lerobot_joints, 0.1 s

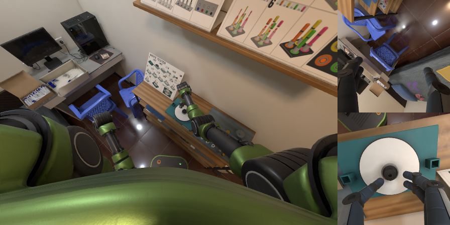R joints -17 32 47 -20 -110 -35, 575 -97 109, 2 4 -100, 64 77 5, 41, tips 0 -30 146, 12 28 147, -12 28 146. L joints 35 -18 124 -26 -106 -32, 327 462 215, 42 39 -82, -90 5 -44, 126, tips 0 75 145, 12 -74 147, -12 -74 147. Torso joints 816. Base. Camera 96 7 981, 44 4 -90, 8 -100 0
{"right_j1.pos": -17.5, "right_j2.pos": 32.0, "right_j3.pos": 46.9, "right_j4.pos": -20.0, "right_j5.pos": -110.5, "right_j6.pos": -34.8, "right_grip.pos": 32, "right_thumb_x.pos": 0.0, "right_thumb_y.pos": -29.8, "right_thumb_z.pos": 145.6, "right_index_x.pos": 11.5, "right_index_y.pos": 28.0, "right_index_z.pos": 146.6, "right_middle_x.pos": -11.5, "right_middle_y.pos": 28.1, "right_middle_z.pos": 146.5, "left_j1.pos": 35.2, "left_j2.pos": -17.7, "left_j3.pos": 124.1, "left_j4.pos": -25.6, "left_j5.pos": -105.8, "left_j6.pos": -32.2, "left_grip.pos": 100, "left_thumb_x.pos": 0.0, "left_thumb_y.pos": 75.2, "left_thumb_z.pos": 145.4, "left_index_x.pos": 11.5, "left_index_y.pos": -74.0, "left_index_z.pos": 146.6, "left_middle_x.pos": -11.5, "left_middle_y.pos": -74.0, "left_middle_z.pos": 146.6, "t1.pos": 815.8, "forward.pos": 0.0, "left.pos": 0.0, "turn_left.pos": 0.0}

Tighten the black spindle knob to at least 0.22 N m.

{"right_j1.pos": -20.3, "right_j2.pos": 24.7, "right_j3.pos": 58.8, "right_j4.pos": -34.5, "right_j5.pos": -98.7, "right_j6.pos": -67.2, "right_grip.pos": 32, "right_thumb_x.pos": 0.0, "right_thumb_y.pos": -29.6, "right_thumb_z.pos": 145.6, "right_index_x.pos": 11.5, "right_index_y.pos": 27.8, "right_index_z.pos": 146.8, "right_middle_x.pos": -11.5, "right_middle_y.pos": 28.6, "right_middle_z.pos": 146.5, "left_j1.pos": 35.2, "left_j2.pos": -17.7, "left_j3.pos": 124.1, "left_j4.pos": -25.6, "left_j5.pos": -105.8, "left_j6.pos": -32.2, "left_grip.pos": 100, "left_thumb_x.pos": 0.0, "left_thumb_y.pos": 75.2, "left_thumb_z.pos": 145.4, "left_index_x.pos": 11.5, "left_index_y.pos": -74.1, "left_index_z.pos": 146.5, "left_middle_x.pos": -11.5, "left_middle_y.pos": -74.1, "left_middle_z.pos": 146.5, "t1.pos": 815.8, "forward.pos": 0.0, "left.pos": 0.0, "turn_left.pos": 0.0}
